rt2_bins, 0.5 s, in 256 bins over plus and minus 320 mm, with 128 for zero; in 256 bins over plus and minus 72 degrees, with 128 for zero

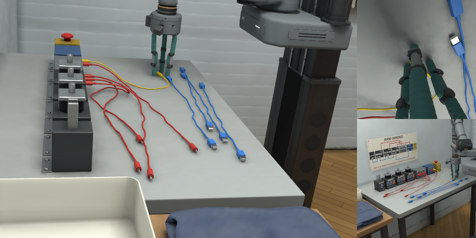R 405 -77 16, 0 0 -100, -96 -28 0, 35. Base. Camera 756 1503 495, -24 -90 -37, -97 22 10

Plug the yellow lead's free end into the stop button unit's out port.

0 128 133 128 128 128 123 185 128 128 128
